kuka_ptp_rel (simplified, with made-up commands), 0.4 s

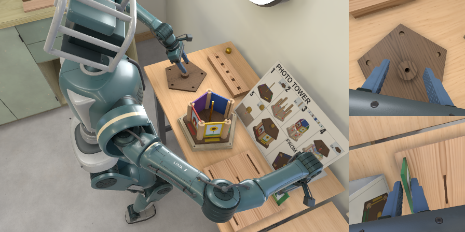R joints 101 64 -113 71 -81 81 95, 489 -491 104, -4 0 -100, -100 -1 4, 16. L joints 88 68 -105 127 -118 53 35, 424 211 78, 39 -25 -89, -55 -84 -1, 59. Torso joints 371. Base. Camera 24 -649 1052, 20 52 -83, 93 -38 -1

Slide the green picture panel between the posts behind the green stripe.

R: PTP_REL {A1 -0.11, A2 -0.12, A3 0.08, A4 -0.35, A5 0.29, A6 0.08, A7 -0.32}
R: GRIP(0.0)
